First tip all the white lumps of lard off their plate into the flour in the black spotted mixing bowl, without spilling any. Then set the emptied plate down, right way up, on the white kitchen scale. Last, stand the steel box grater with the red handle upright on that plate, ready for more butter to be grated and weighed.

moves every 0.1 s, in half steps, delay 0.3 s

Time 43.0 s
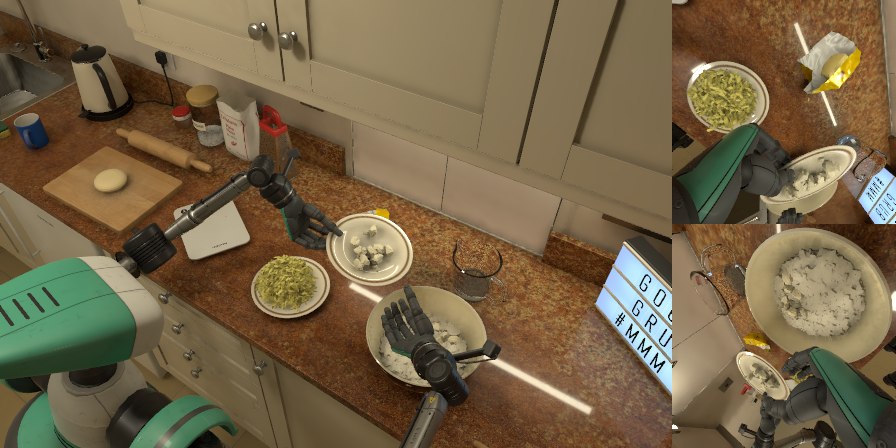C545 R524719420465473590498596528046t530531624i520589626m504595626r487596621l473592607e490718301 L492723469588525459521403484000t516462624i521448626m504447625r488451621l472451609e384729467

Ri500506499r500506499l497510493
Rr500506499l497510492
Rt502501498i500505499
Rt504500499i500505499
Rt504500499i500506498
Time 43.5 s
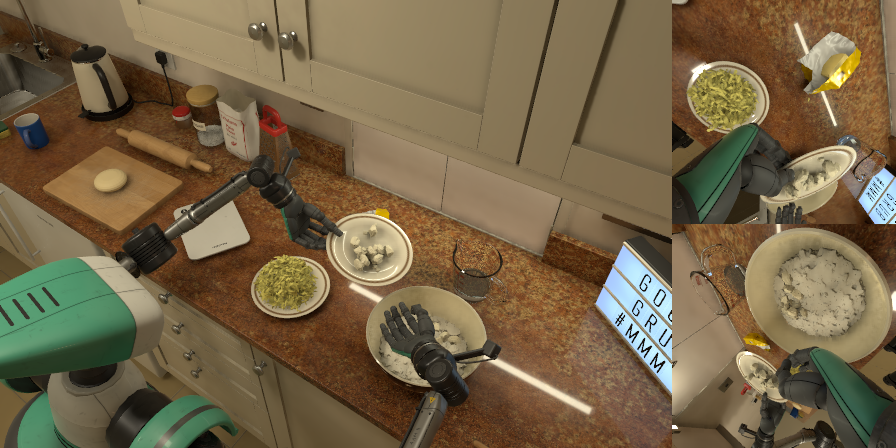C545 R524719420465473590498596528013t534579594i522604624m504611625r487610620l468611597e490718301 L492723469588526459521403484000t515462624i521448626m504447625r488451621l472451609e384729467

Rt504500499
Rt504500498
R499496499500498494500t504500498 L503498497500498497500
R499492496502496487500t504500498 L509498494499498496500
R497486494502492476500t504501499 L521500490499496493500
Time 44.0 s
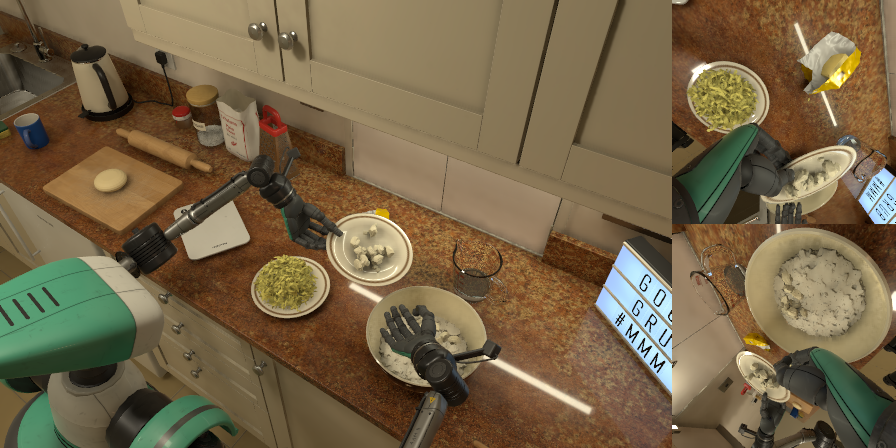C545 R524719420465473590498596528016t537580592i522612622m504611625r487614619l466617592e490718301 L492723469588526459521404484000t515462624i521448626m504447625r488451621l472451609e384729467

R496482490503488466500t504501499 L533502488500494489500
R492480486505484456500t504501498 L550510482502490487500
R490482481505480448500t504501497 L564518477502488484500
R489484480505478445500t504501497 L578526469502486479500e523506481
R489490483505478445500t504501497 L588532465503486477500e520492481
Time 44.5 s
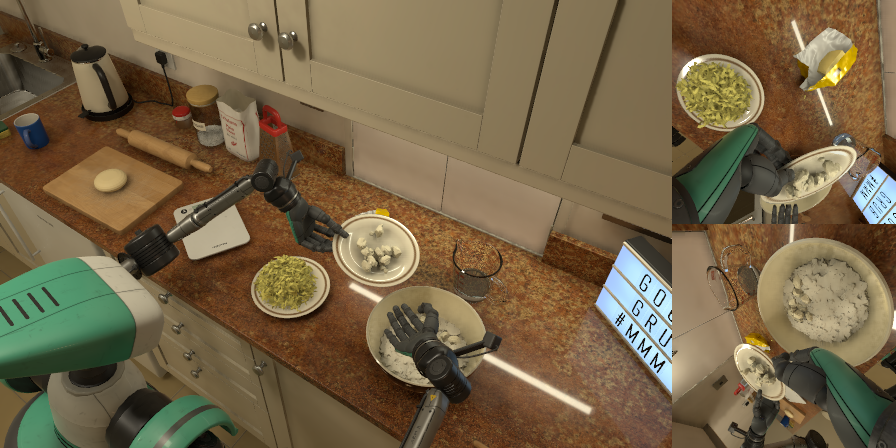C545 R523717419456478587511595530016t544581589i522613621m504611625r487614619l466617592e491718301 L496723468590523462518403484000t515462624i521448626m504447625r488451621l472451609e386729466

R492490491504480446500t504501497 L588530467506486477500e526480475
R494494500502478448500t503501497 L581524472509490478500e530476471
R499492504502478448500 L565508481517500480500e526474469
R501494504502478451500 L548494492526510483500e523476472
R503492503504480452500t500499501 L527476502536518488500e514470480
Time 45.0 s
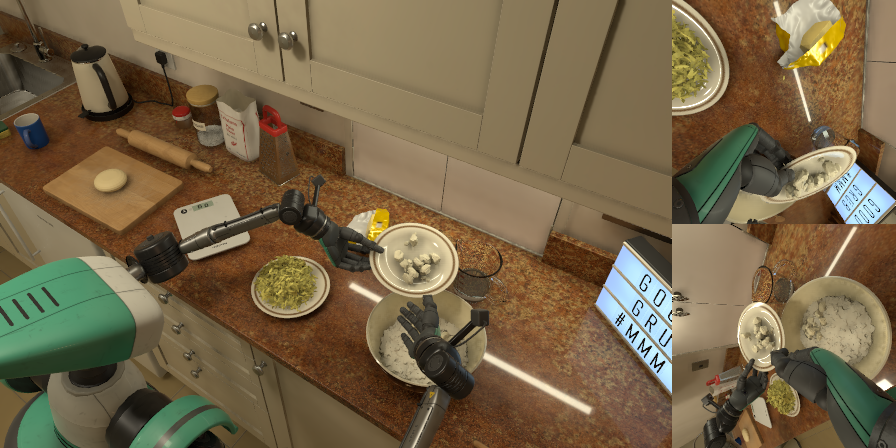C545 R520715414435501576547579540014t550583585i522613621m504611625r487614619l466617592e490718300 L517730461596510473505402482000t515462624i521448626m504447625r488451621l472451609e394728459

R504492499502480453500 L511466506544524491500e504462490
R504490496501480452500 L503458506550528494500e502452490
R504492493499480453500t499500501 L500458500552526497500e499456490
R507492490501480455500 L499458496554522498500e502460490
R509494489499478456500 L500462492554520501500
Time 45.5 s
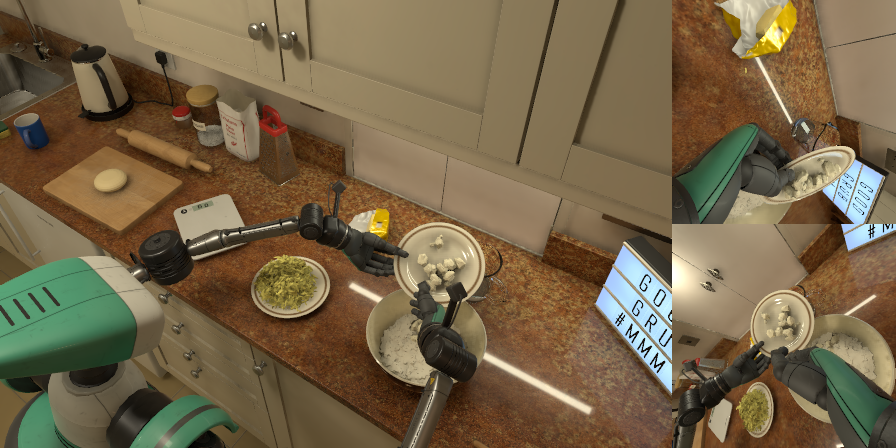C545 R521715414429530563568551553014t552583583i522613621m504611625r487614619l466617592e495724306 L529728458593507465491410457000t515462624i521448626m504447625r488451621l472451609e399720453

R510492487498478455500 L500460486554518501500t503460476m501510496r500501500
R510494487498480455500 L499462479554516504500
R512494486496480456500 L499462473555514505500
R512492486496480459500 L499460467555512508500r501503499
R514492486496480459500 L499466462555510508500
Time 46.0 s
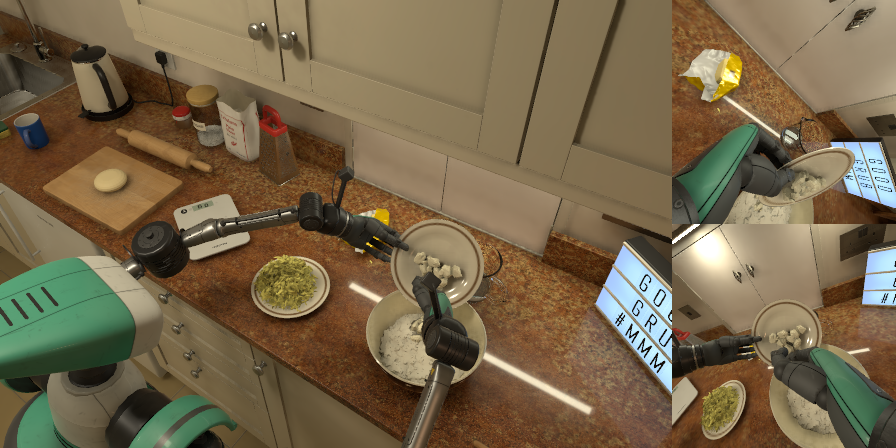C545 R524714412437559550572521566014t551583584i522613621m504611625r487614619l466617592e497728312 L529720456585528455479440423000t515462624i521448626m504447625r488451621l472451609e400710449

R516492485495480460500 L498472460554508509500
R516492485495482463500 L496478459549506508500
R513494487496486467500 L496484462542504506500
R507496490496490476500t501500500 L496488470531502503500
R504494493497492486500 L497492480520500503500
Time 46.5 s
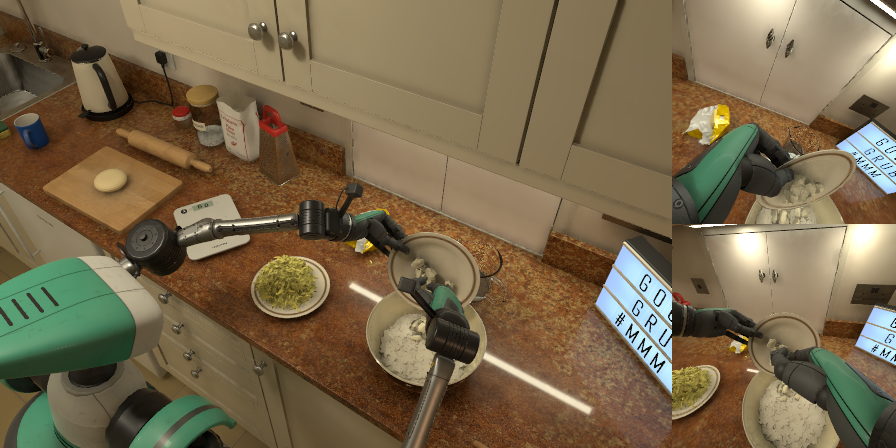C545 R529714408456582537562498578014t551583584i522613621m504611625r487614619l466617592e499729316 L528713449577556468473483405000t515462624i521448626m504447625r488450622l472451609e401702442

R501496496499496493500t500500499 L497494491508500500500
Lt504461477r500504498l501502499
L497496500
Rt500500501
hold
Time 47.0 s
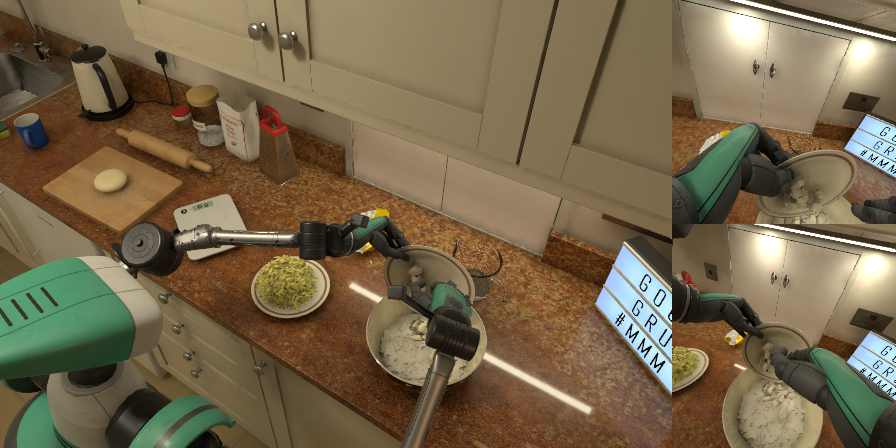C545 R532713405469590532554489584014t552583584i522613621m504611625r487614619l466617592e500729317 L528711442573566483471507404000t515461624i521448626m504447625r488450622l472451609e402698437

hold
hold
hold
hold
Rt500500499
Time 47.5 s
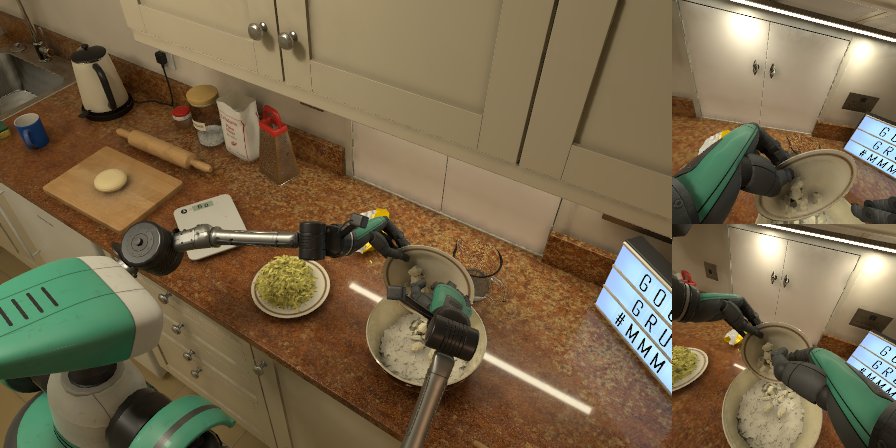C545 R532713405469590532554489584014t551583585i522613621m504611625r487614619l466617592e500729317 L528711442573566483471507404000t515461624i521448626m504448625r487450622l472452609e402698437

Li498523488l499500500
hold
hold
hold
hold
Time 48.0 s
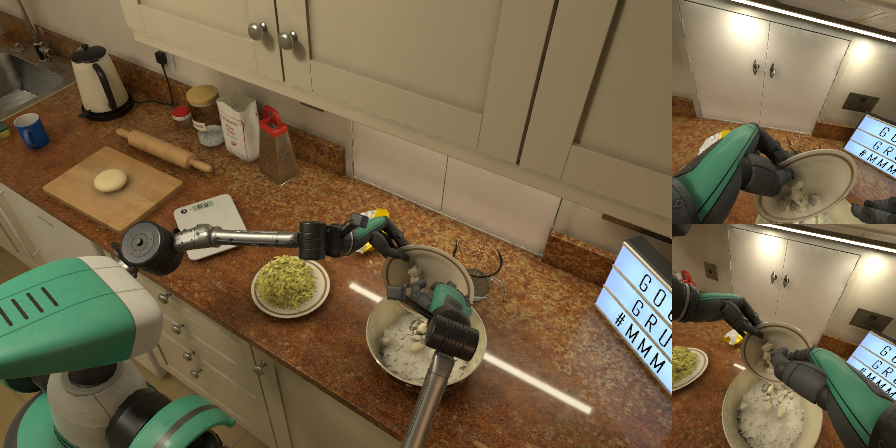C545 R532713405469590532554489584014t551583584i522613621m504611625r487614619l466617592e500729317 L528711443573566483471507404000t515461624i521448626m504448625r487450622l472452609e402698438

hold
hold
hold
hold
Rt499500500
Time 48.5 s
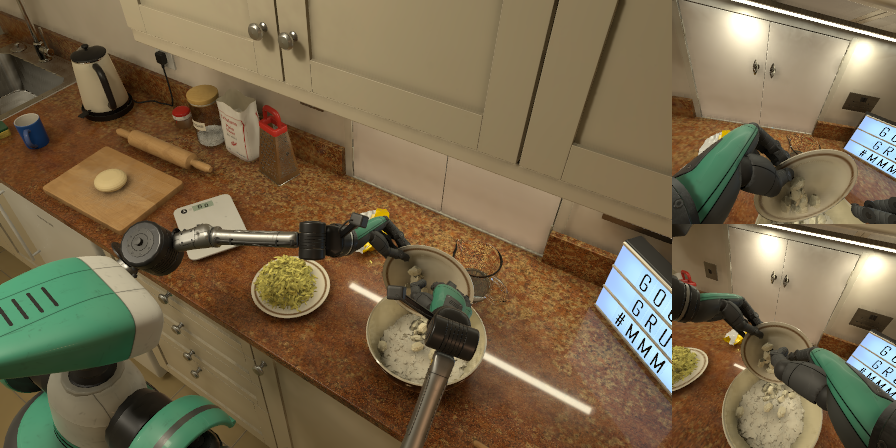C545 R532713405469590532554489584014t551583584i522613621m504611625r487614619l466617592e500729317 L528711443573566483471507404000t515461624i521448626m504448625r487450622l471452609e402698438

Rt499500499
Rt499500500 Lt505461477l501501500
Rt500500501
hold
Rt501500501
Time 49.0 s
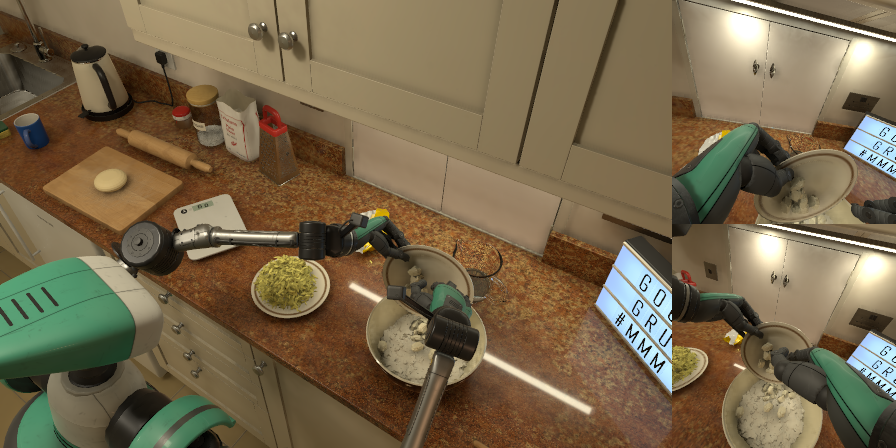C545 R532713405469590532554489584014t550583584i522613621m504611625r487614619l466617592e500729317 L528711443573566483471507404000t515461624i521448626m504448625r487450622l471452609e402698438

hold
Rt501500500
hold
Rt500500499
hold
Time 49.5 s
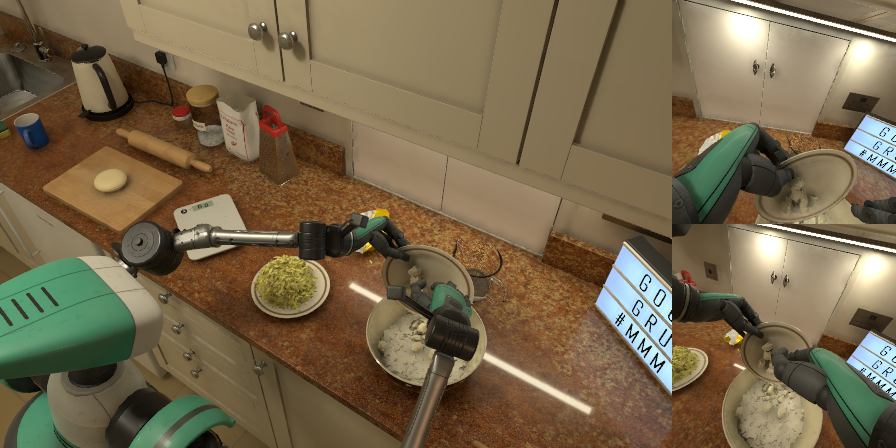C545 R532713405469590532554489584014t551583585i522613621m504611625r487614619l466617592e500729317 L528711443573566483471507404000t515461624i521448626m505448625r487450622l472452609e402698438

hold
hold
hold
hold
hold
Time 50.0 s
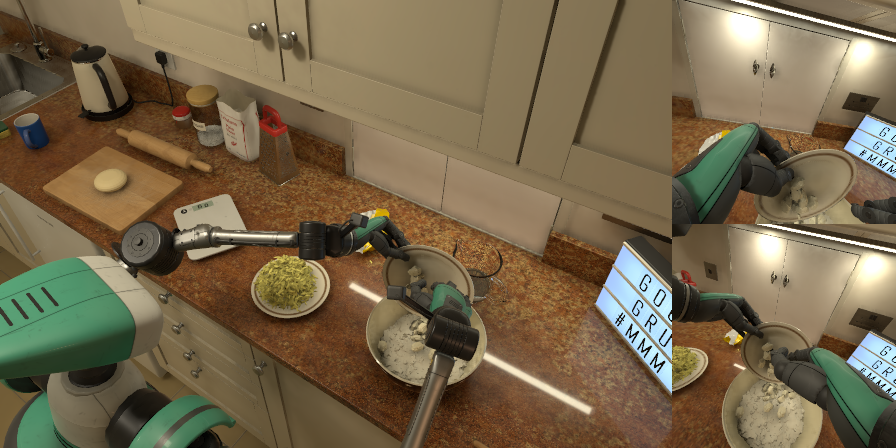C545 R532713405469590532554489584014t551583584i522613621m504611625r487614619l466617592e500729317 L528711443573566483471507404000t515461624i521448626m505448625r487450622l472452609e402698438

hold
hold
hold
Rt499500500
hold
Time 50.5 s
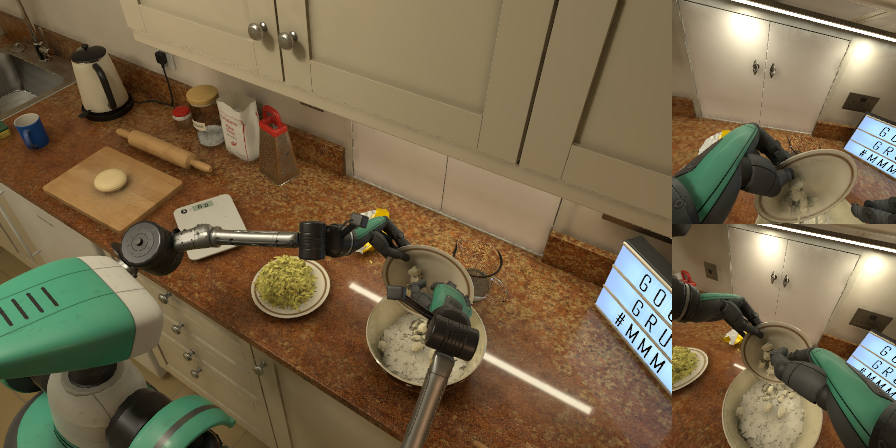C545 R532713405469590532554489584014t551583584i522613621m504611625r487614619l466617592e500729317 L528711443573566483471507404000t515461624i521448626m505448625r487450622l472452609e402698438

Rt500500501
hold
hold
hold
hold
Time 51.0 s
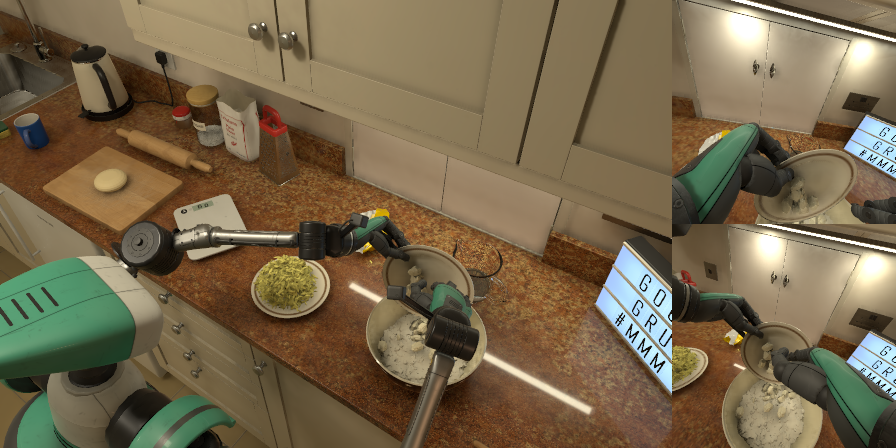C545 R532713405469590532554489584014t550583584i522613621m504611625r487614619l466617592e500729317 L528711443573566483471507404000t515461624i521448626m505448625r487450622l472452609e402698438

Rt500500499
hold
hold
hold
hold
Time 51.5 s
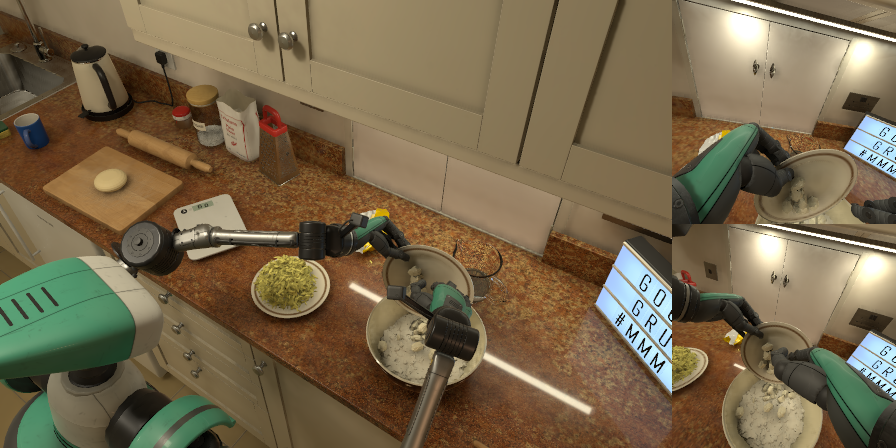C545 R532713405469590532554489584014t551583585i522613621m504611625r487614619l466617592e500729317 L528711443573566483471507404000t515461624i521448626m505448625r487450622l472452609e402698438

Lr501504498l499500500
hold
hold
hold
hold
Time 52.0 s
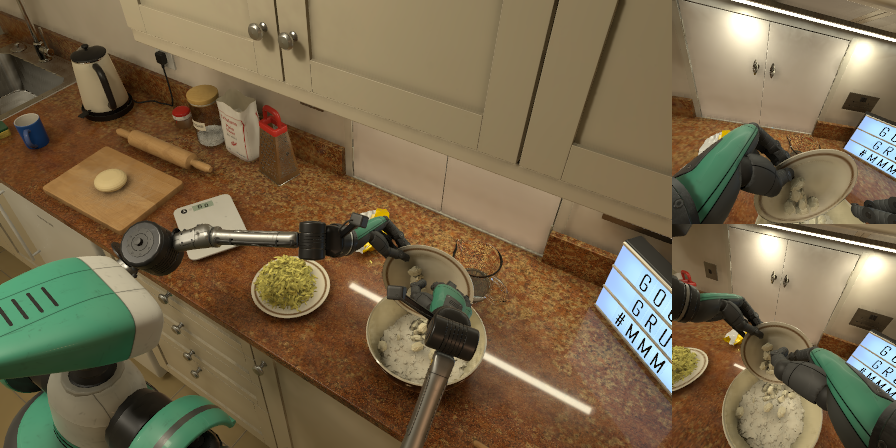C545 R532713405469590532554489584014t551583584i522613621m504611625r487614619l466617592e500729317 L528711443573566483471507404000t515461624i521448626m505448625r487451621l472452609e402698438

R491498511504502499500
R481496527506502497500
R470496549509504494500 Lm500508496r501503499l501501500
R464496566513506493500t500500501
R469502569511506495500
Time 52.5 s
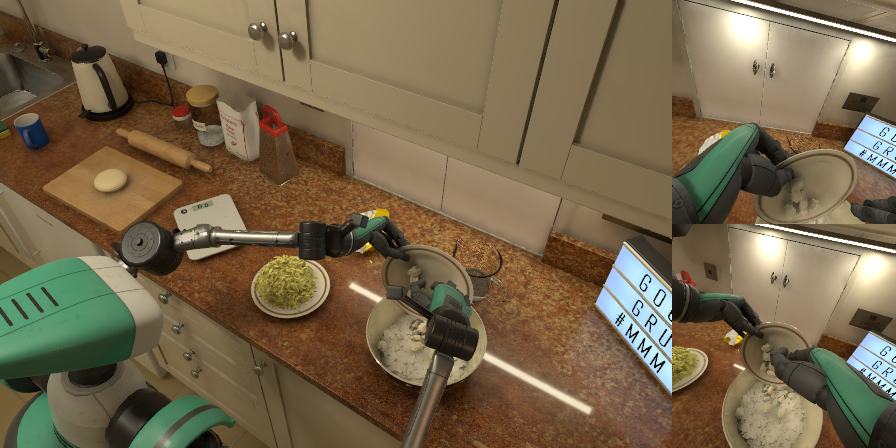C545 R531713406469589533554488583014t551583584i522613621m504611625r487614619l466617592e500729316 L528711443573566483471507404000t515461624i521448626m505448625r487451621l471452609e402698438

R482510562507504496500
R495520547
R500526531
R497534514499498501500t500500499
R490538501
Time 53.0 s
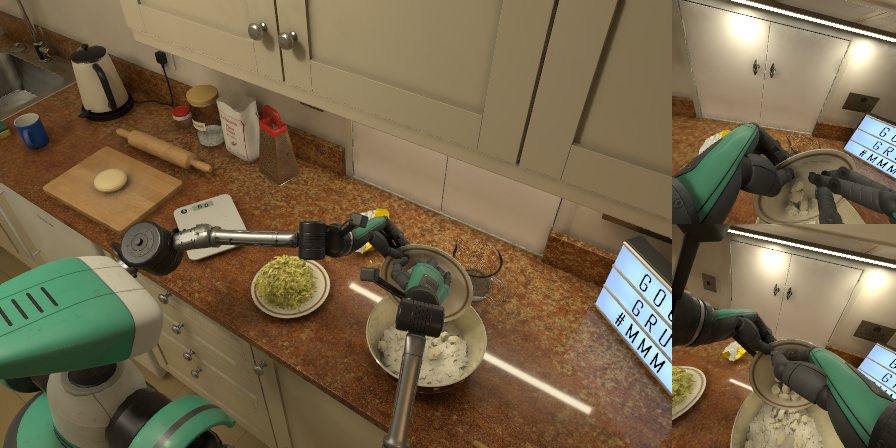C545 R525714421475588541557479580014t551583585i522613621m504611625r487614619l466617592e501732322 L528711443573566483471507404000t515461624i521448626m504448625r488451621l472452609e402698438

R487542496497498503500
R489544494496498504500
R492546494494496503500
R494546494494496503500
R496544493494498503500
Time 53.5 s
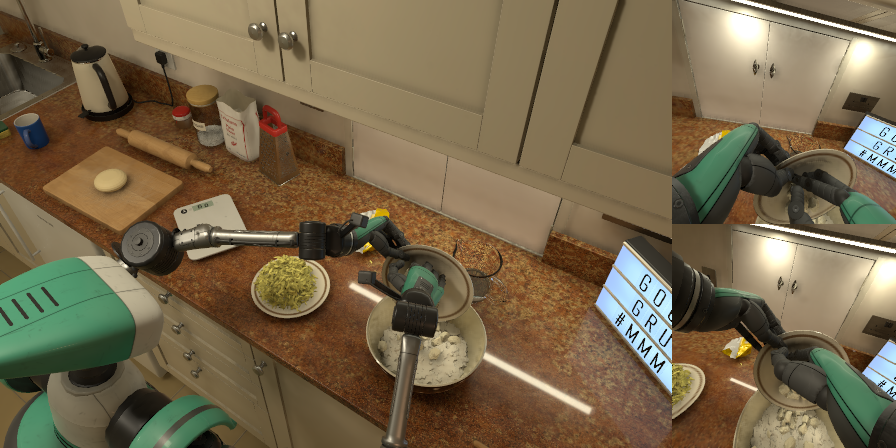C545 R523723425474588540556480580014t551583584i522613621m504611625r487614619l466617592e501734320 L528711443573566483471507404000t515461624i521448626m504448625r488451621l472452609e402698438

R495544489493498504500 Lt506461478m501508497l501500499
R496546484493498504500
R495544480493498504500r499499501
R496544476493496504500
R498544475493496504500 Lt506461477i498521489m500508496r500502499
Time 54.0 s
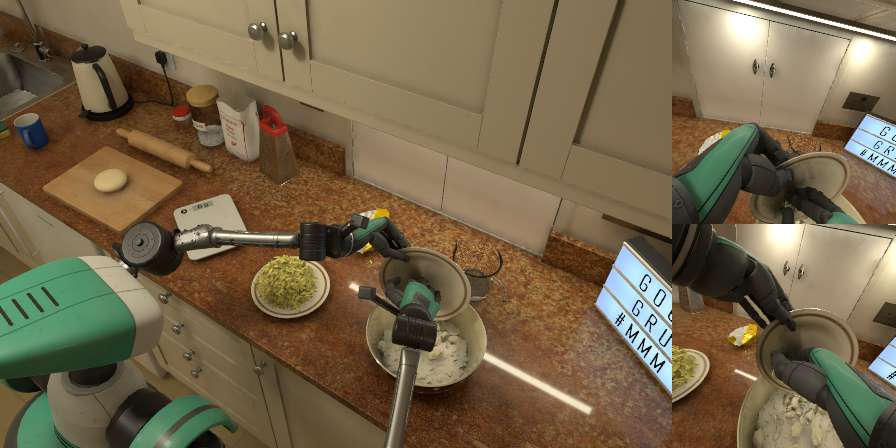C545 R522734423471589535554485583015t551583584i522613621m505613624r488615618l466617592e498732314 L528711443573566483471507405000t515462624i521449625m504447625r488451621l472452609e402698437

R496542473491498506500i500498501
R495538469
R491518462t500499501e475456468 Lt506461478i498523489m502511494r501504498
R491492456
R502450465500502500500r499498500
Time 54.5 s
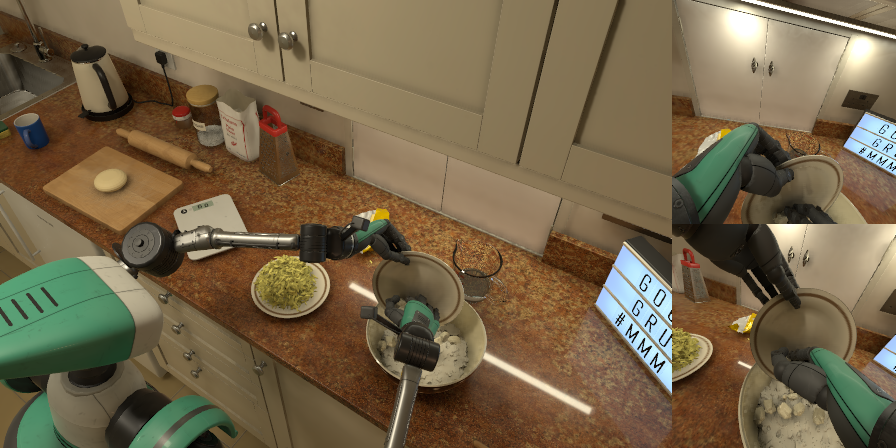C545 R521742418469589532552487584018t551583584i522617619m508616623r489618618l466617592e494724306 L528712441573566482471507405000t514462624i521449625m503449625r488451621l473452608e402698437

R520428472503502500500r500499500
R534416481504502499500
R540412489504502499500r500501500
R540412492504502499500t500501499
R538418491504502499500e552584586
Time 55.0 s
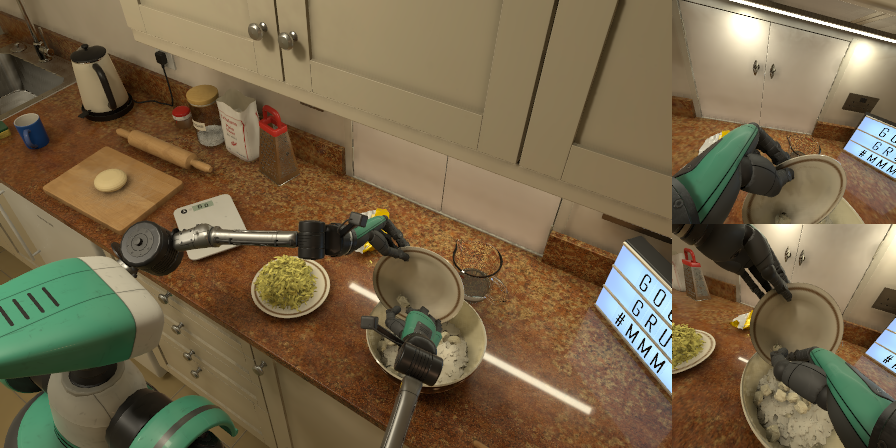C545 R522737410469590531553489584015t551582585i522613621m504611625r487613619l466617592e489715300 L528710443574565483471507404000t515462624i521449626m506449625r488451621l473452608e402698438

R531434492e538554577
R518452496t501500500e523522556
R507476499500500497500e511508528
R500490500
hold
